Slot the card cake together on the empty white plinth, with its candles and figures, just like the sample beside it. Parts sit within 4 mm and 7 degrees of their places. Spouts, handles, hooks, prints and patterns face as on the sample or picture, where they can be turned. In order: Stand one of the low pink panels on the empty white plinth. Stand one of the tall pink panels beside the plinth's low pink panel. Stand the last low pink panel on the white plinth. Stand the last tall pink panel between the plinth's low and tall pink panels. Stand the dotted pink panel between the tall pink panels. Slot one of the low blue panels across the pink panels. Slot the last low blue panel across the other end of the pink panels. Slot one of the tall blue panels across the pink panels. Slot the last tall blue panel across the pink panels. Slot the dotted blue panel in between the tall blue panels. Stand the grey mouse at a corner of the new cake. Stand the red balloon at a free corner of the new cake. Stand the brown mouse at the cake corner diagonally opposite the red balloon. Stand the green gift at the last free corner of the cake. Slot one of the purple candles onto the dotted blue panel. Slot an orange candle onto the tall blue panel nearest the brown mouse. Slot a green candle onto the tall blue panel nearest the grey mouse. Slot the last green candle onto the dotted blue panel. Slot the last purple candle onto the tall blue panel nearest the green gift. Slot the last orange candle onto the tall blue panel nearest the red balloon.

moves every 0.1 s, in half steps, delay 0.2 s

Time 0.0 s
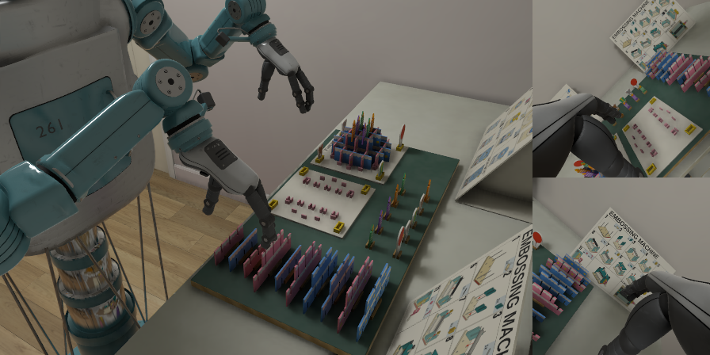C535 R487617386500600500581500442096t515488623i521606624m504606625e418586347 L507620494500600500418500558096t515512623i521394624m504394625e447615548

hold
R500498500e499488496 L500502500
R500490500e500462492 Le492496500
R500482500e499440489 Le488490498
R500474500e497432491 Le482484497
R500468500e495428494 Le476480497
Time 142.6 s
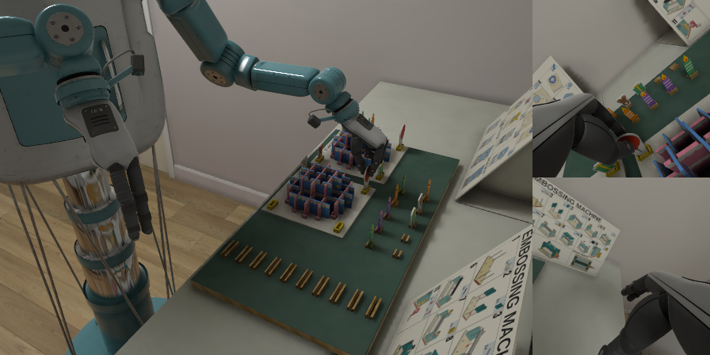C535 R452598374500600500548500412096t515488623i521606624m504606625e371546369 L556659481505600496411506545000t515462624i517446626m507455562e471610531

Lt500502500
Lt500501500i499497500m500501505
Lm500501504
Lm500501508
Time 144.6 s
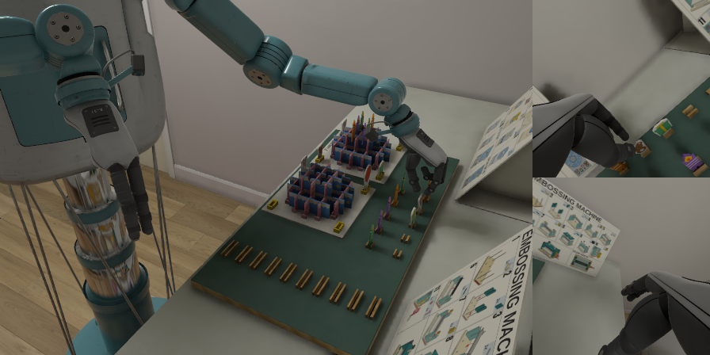C535 R452598374500600500548500412096t515488623i521606624m504606625e371546369 L583659461502600499414503551001t515465624i516441626m507456574e499602508

L501508498
L501518498
L500528500
L500534500
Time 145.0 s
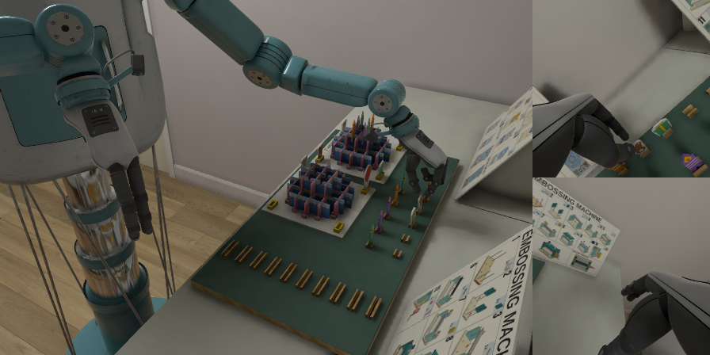C535 R452598374500600500548500412096t515488623i521606624m504606625e371546369 L583660461503600498414503551001t515465624i516441626m507456574e499602508

L500530500
L500522500
L498512499
hold
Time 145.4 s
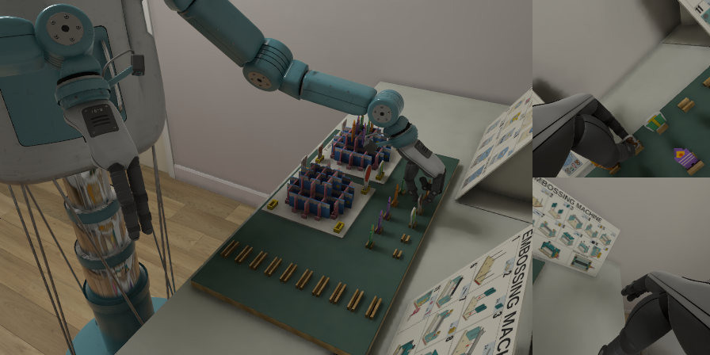C535 R452598374500600500548500412096t515488623i521606624m504606625e371546369 L583666461503600498414503551001t515465624i516441626m507456574e499602505

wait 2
Lt500496501i501506500
hold
L502500501501500503500t500495500i501507499
L504500499503500505500
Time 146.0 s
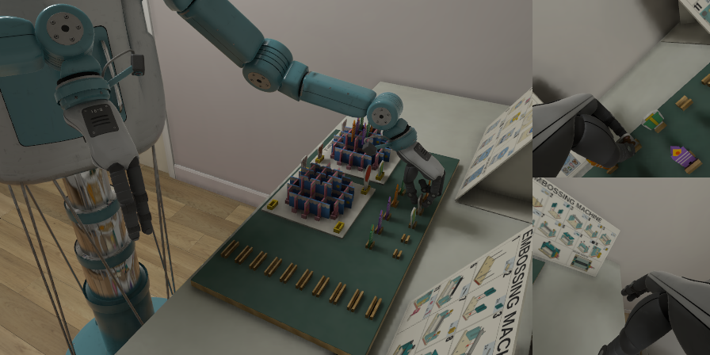C535 R452598374500600500548500412096t515488623i521606624m504606625e371546369 L583667461503600498414503551000t515464624i516442626m507456574e499602504

L505500497t501495498i501506498m500500499
L505500497501500503500t501491497i502509497m500500497
L503498499t501489496i502510496
Li502511496m500500497
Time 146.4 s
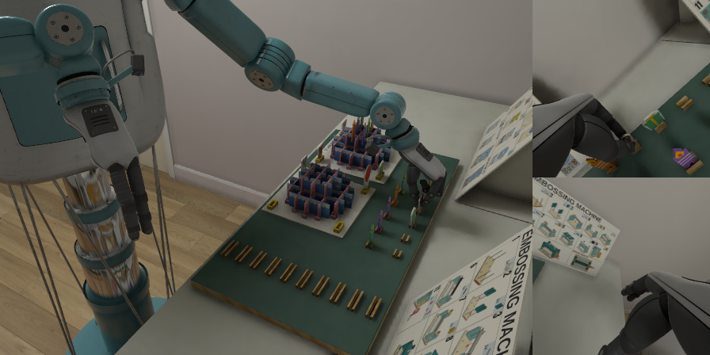C535 R452598374500600500548500412096t515488623i521606624m504606625e371546369 L583667461501600499414501551000t515461625i516446626m507456574e500601503

L500494500m500500497
L500488500m500500497
L500476500i501511496m500500497
L498462499
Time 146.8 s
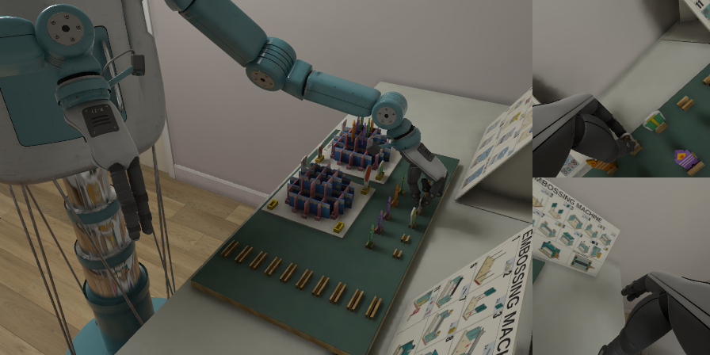C535 R452598374500600500548500412096t515488623i521606624m504606625e371546369 L584667461500600500414500551000t515460624i517447626m507456570e500601502

L483446501m500500497
L461438505500498500500
L433442506m500500497
L410452507500498500500
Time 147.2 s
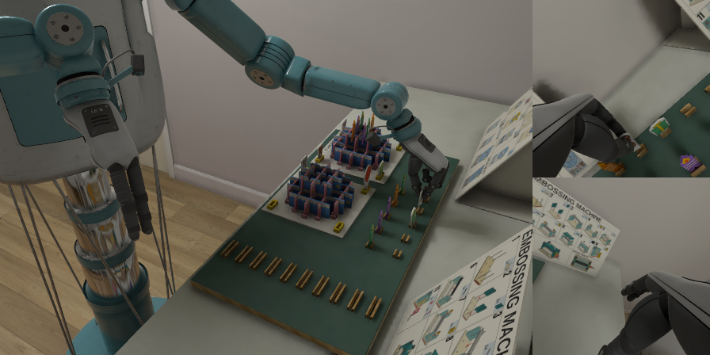C535 R452598374500600500548500412096t515488623i521606624m504606625e371546369 L583660461500600500414500551000t515460624i517447626m507456567e499601507

L397462508498498499500m500499498
L395468507498498499500e424530548
L395474507498498499500
L393478508498496499500
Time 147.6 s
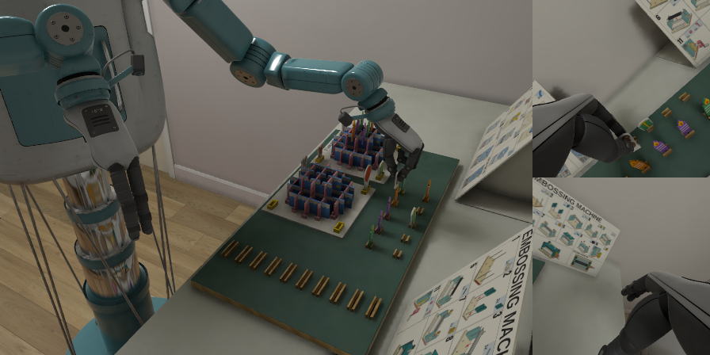C535 R452598374500600500548500412096t515488623i521606624m504606625e371546369 L566649462501600499413501550000t515460624i517447626m507456564e488606520

L391482508
L391486508501498498500
L391490508501498498500
L391496508498498499500
